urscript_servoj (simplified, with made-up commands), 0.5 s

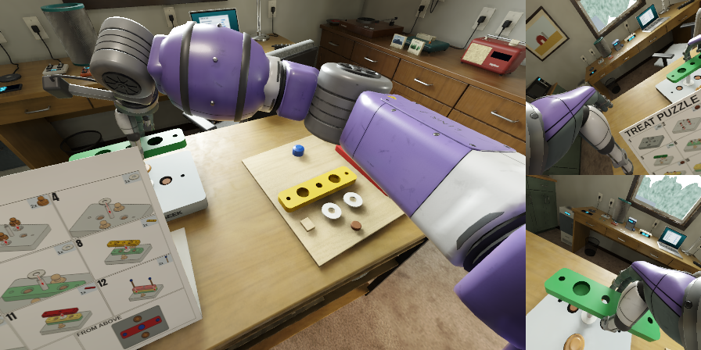R joints 114 19 -76 88 52 -78 73, 625 29 156, 0 21 -98, 100 -4 -1, 48, tips 14 14 124, 23 77 125, 6 77 125, -10 43 56. L joints 143 82 -70 105 89 -95 23, 453 398 347, 0 0 -100, -100 0 0, 96, tips 15 12 123, 21 -106 124, 4 -106 125, -13 -107 122. Torso joints 358. Base. Head -27 45. Camera 179 -37 439, 62 -32 -71, -46 -89 0
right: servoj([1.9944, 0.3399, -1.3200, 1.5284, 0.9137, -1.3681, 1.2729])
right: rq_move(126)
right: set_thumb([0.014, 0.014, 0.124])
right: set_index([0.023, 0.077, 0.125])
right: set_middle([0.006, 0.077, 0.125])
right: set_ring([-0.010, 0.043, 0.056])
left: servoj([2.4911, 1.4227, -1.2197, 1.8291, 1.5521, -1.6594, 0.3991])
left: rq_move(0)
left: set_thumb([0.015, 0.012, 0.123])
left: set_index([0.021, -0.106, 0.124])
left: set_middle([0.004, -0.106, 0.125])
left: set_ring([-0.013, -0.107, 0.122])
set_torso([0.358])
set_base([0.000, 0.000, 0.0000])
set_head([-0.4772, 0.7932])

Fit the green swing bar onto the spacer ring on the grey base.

right: servoj([1.9603, 0.3062, -1.3386, 1.5047, 0.8593, -1.3418, 1.3042])
right: rq_move(165)
right: set_thumb([0.015, 0.037, 0.120])
right: set_index([0.023, 0.066, 0.123])
right: set_middle([0.006, 0.064, 0.121])
left: servoj([2.4908, 1.4236, -1.2196, 1.8291, 1.5532, -1.6584, 0.3987])
